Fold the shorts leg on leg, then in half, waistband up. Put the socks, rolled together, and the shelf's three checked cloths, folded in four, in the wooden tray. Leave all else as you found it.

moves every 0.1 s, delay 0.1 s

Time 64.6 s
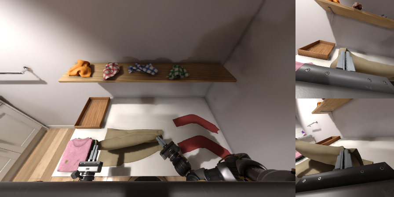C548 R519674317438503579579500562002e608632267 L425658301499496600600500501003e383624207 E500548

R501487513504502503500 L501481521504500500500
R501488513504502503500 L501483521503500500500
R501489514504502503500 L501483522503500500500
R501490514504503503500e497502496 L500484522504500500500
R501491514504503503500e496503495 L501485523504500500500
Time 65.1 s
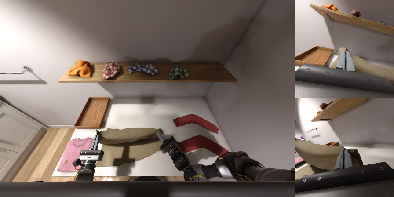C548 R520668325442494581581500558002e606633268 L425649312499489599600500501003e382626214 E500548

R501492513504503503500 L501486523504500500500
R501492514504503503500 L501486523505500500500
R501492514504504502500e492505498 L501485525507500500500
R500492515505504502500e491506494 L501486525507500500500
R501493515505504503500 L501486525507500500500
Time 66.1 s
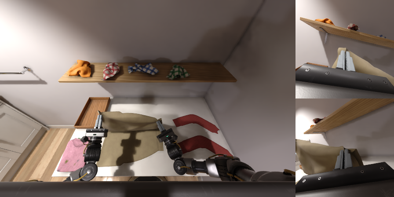C548 R520660341455474586589499546002e595638265 L427635340499466594600500501003e388633234 E500548

R501497514505505503500 L501493524508500500500
R501499515504505503500 L501496524509500500500
R500500515504505502500 L501499523509500500500
R500503515504505502500e473507494 L501503522510500500500
R501507514504506502500 L500506521510500500500
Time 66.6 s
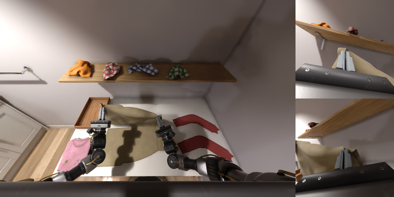C548 R521660348463466586592500540002e586640266 L428633351500452588600500500003e395637243 E500548

R501507510503505501500 L501506516508500500500
R501505507502503500500 L500505511505500500500
L500503505503500500500
hold
hold
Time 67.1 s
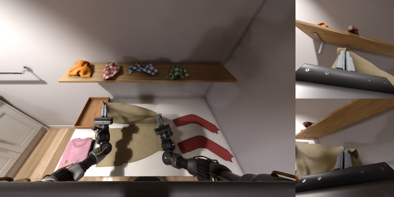C548 R521663353468462587594499534002e574643264 L428636358500442582600500500003e407641252 E500548

hold
hold
L500500500
hold
hold
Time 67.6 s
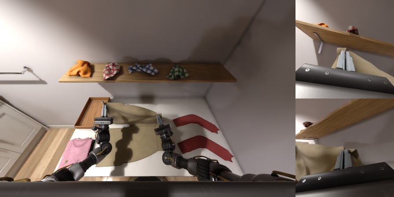C548 R521663353468462587594499535002e574643264 L428636358500443582600500500003e407641252 E500548

hold
hold
hold
R500500500
hold
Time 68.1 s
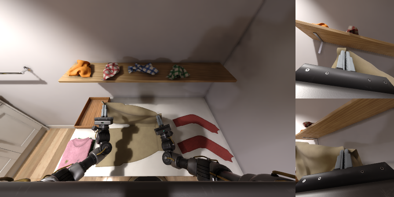C548 R521663353468462587594499535002e574643264 L428636358500443582600500500003e407641252 E500548

hold
hold
hold
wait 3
R500501498500501501500 L499501497501500500500
R500502496500502501500 L499503493503500500500
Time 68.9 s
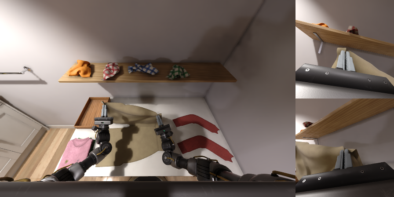C548 R521663353468462587594499535002e574643264 L428636358500443582600500500003e407641252 E500548

R501502494500503500500e497503490 L498506489504500500500
R502502493500503500500e498504488 L498507487505499500500
R501503491500503500500e496503488 L497507487506499500500
R501503492500503500500e494503489 L497506487506500500500
R501504492500504500500 L497507487506500500500
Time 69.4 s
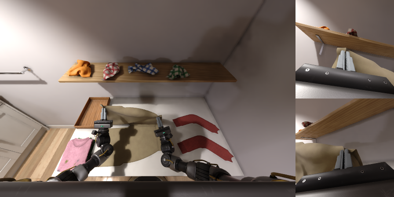C548 R521664350472462588595500530002e572644260 L427639352500437577600500500003e412643250 E500548

R501504492500504500500 L497507487506500500500
R501503494 L498505490505500500500
R501501496500502501500 L499503493504499500500
R501500498 L500502497
L500501499
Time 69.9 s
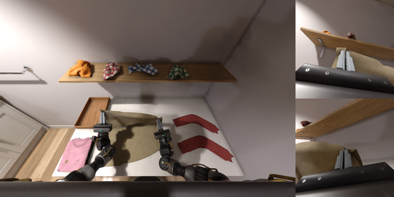C548 R522666346477463590597501525002e568645255 L426642346500429571600500500003e422645251 E500548

hold
hold
hold
hold
hold
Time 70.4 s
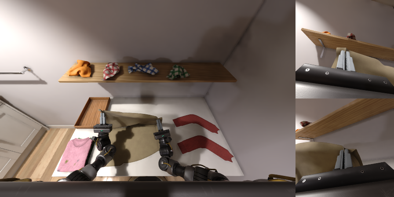C548 R522666346477462590597501525002e568645255 L425642346500429571600500501003e422645251 E500548

hold
hold
hold
hold
hold
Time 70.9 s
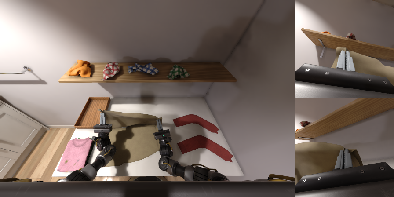C548 R522666346477462590597501525002e568645255 L425642346500429571600500501003e422645251 E500548

hold
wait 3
R500502498499500499500 L499503496499500500500
R500505495498500499500 L499507492497500500500
R500507492497500499500 L499511487495500499500
R500508490496500499500 L498514484495500499500
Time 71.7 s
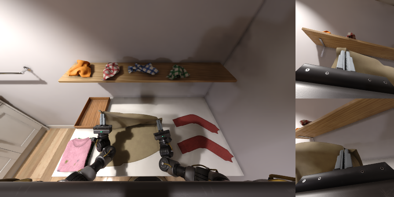C548 R522667344476465590597500526002e570645254 L425645344500432573600500501003e420645246 E500548

R500509489495500499500 L498516483495500500500e496500479
R501510490495500499500 L498516484494500500500
R500509491495500498500 L499516484494500500500
R500509491495500498500 L499516484494500500500
R500510490495500499500 L499516484494500500500
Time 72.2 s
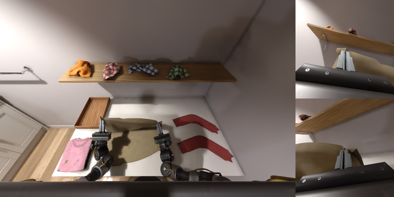C548 R521672339475474593597500526002e575646250 L424653335500440580600500500003e418645236 E500548

R500510490496500499500 L499515483494500500500
R500509490496501499500 L499515482494501500500
R500509490495500499500 L498515483494500500500
R500509490495500498500 L498516483493500500500
R501509490495500498500 L499516483492500499500
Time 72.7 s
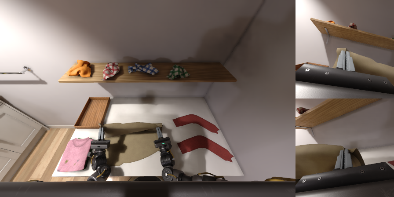C548 R521678334474483595597500526002e578646247 L424662326500450586600500500003e414644228 E500548

R500510490495499499500 L499516483491500499500
R499509490495499499500 L499516483491500500500
R500509490494499498500 L499516483491500500500
R500509489494499498500 L499516483490500500500
R500510489495499498500 L499516482490500501500
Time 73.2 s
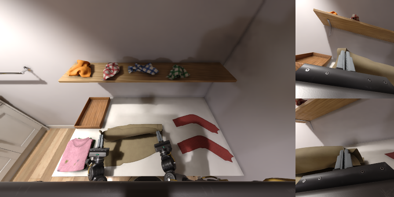C548 R521682329472492596596500528002e581646244 L423670318500463593600499500003e410641220 E500548

R500510490495499498500 L499515482490500500500
R500509490494499499500 L499515482490500500500
R500508490495499499500 L499515483491500500500
R500507492496499499500 L499512487493500500500
R501505495497499499500 L500508490494500500500
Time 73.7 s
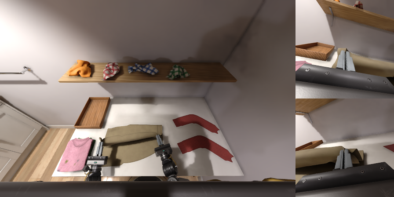C548 R521688323470503595595500530002e585645241 L423679307500482598600499500003e403637211 E500548

R501503498 L500504495
R500501499
hold
hold
hold
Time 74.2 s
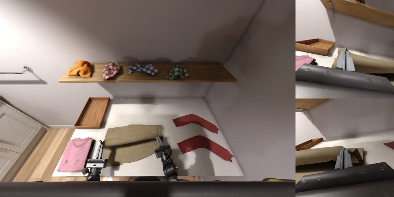C548 R521689322469505595595500531002e586645241 L423680306500486599600500499003e402636210 E500548

hold
L500500499
R500501498499500500500 L499502498499500500500
R500502497 L499504496498500500500
R500502496498500499500 L500504496498500500500
R500502496 L500504496498499500500
R501502496498500500500 L499505496497499500500
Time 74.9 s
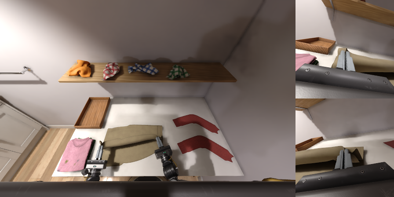C548 R520689320469507595595500531002e587645240 L423682304500489599600499500003e402636209 E500548

R501502496498500500500 L499505495497500500500
R500502496 L500504495498500500500
R500502496499500499500 L500504496498500500500
R500502496498499499500 L500505496497500500500
R501503496 L500505495497500500500
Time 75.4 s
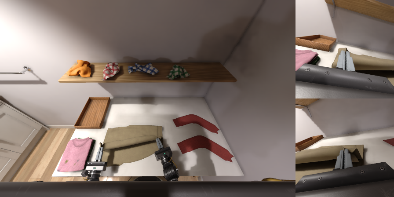C548 R520691318468510594595500532002e588645239 L422684302500493600600499500003e402635208 E500548

R501502496499500500500 L500504495498500500500
R500502496498500500500 L499504496498500500500
R500502496498500499500 L499505496497500501500
R500502496498500499500 L500504496497500501500
R500502496 L500504495498500500500
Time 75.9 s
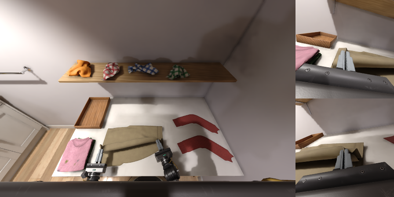C548 R520692316467514593594500533002e589644238 L422687299500499600600500500003e400634206 E500548

R500503496499500500500 L499504495498499500500
R500503496498499499500 L499504496497499500500
R500502496 L499504496497500500500
R500502496498500500500 L500504495497500500500
R500503496498500500500 L500505495497500500500
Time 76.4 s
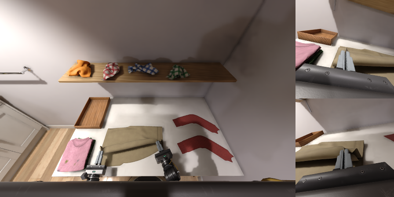C548 R520693314466517593594500534002e590644237 L422689297500504600600500500003e400633204 E500548

R501502496498500499500 L500505495497500500500
R501502496498500499500 L499504496498500500500
R500502497498500499500 L500504496497500500500
R500502497498500499500 L500504495497500500500
R500503496498499499500 L499504495497500500500
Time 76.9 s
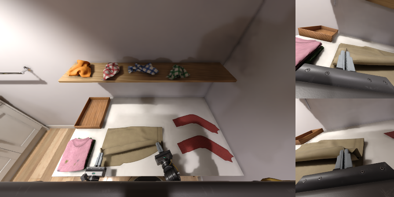C548 R520694312466521592594500534002e591644237 L422692295500508600600500500003e399632204 E500548

R501503496498499499500 L499504495497500500500
R501502496498500499500 L500504495497499500500
R500502496498500499500 L500505495497499501500
R500503496498500499500 L500505495496500500500
R500503496497500500500 L499504495496500500500
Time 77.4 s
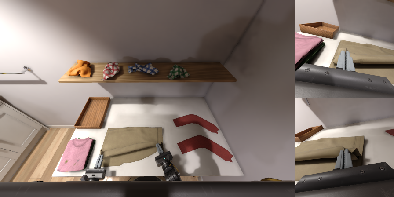C548 R520696310466525591593500536002e593644236 L422694292500515599600500500003e397631202 E500548

R500502496497500500500 L499504495496500500500
R500502496498499499500 L500504496497500500500
R501503496498499499500 L500504496497500500500
R501503497498500499500 L499504495497500500500
R500503496497500499500 L499504495496500500500
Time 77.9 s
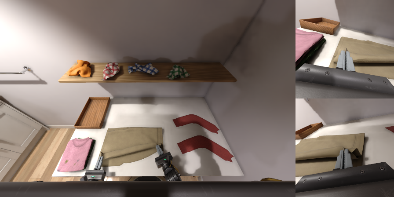C548 R520698308465529589593500537002e594643235 L422697290500521598600500500003e396630201 E500548

R500502496497500499500 L499505495496500500500
R500503496497500499500 L499505495496500500500
R500503496498500499500e503499504 L500504495496500501500
Re503499504 L500503496
R501501499499500499500
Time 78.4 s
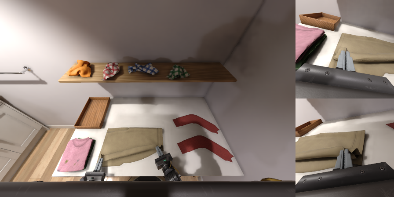C548 R520699306465534587593500537002e595643236 L422699287500527596600500500003e394628200 E500548

hold
R500500500500500500500
hold
R501497502501500501500 L500496503501500500500
R501494506502501501500 L500491508502500500500
R501491510504501501500 L500485515504500500500
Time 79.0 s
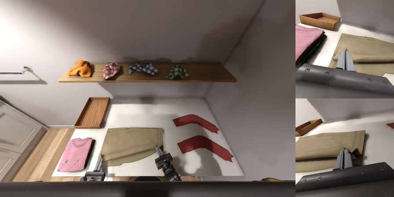C548 R520698307465533587593500537002e595643237 L422698288500526597600500500003e394628200 E500548

R501489513506501502500 L501479520506500500500
R501487514507501503500 L501476523507500500500
R501486514507501503500 L501476523507500500500
R501486514507501502500 L501476523507500500500
R501486515507501502500 L502476523507500499500
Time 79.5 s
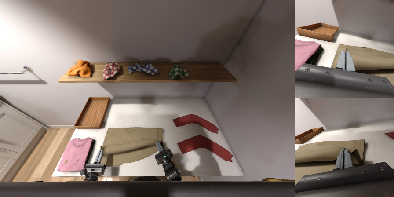C548 R520691314465521591593500536002e594643239 L422685301500514599600500500003e391629205 E500548

R501486515506501503500 L502477524507500499500
R501487515506501503500 L501477524507500500500
R500487514507501502500 L501477523507500500500
R501486515507501502500 L501476523507500500500
R501486515506501502500 L502476522506500500500
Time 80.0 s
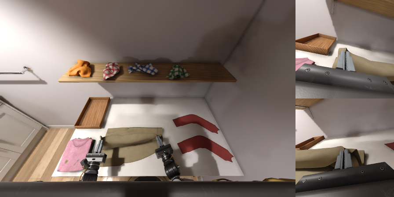C548 R520684322466508594594500534002e592644243 L423673313500501600600499500003e390630211 E500548

R501485515505501502500 L501475523505500500500
R501485515504502502500 L501476523504500500500
R501484515504502502500 L501475523504500500500
R501484515505502501500 L501474523504500500500
R501485515505501501500 L501474522504500500500
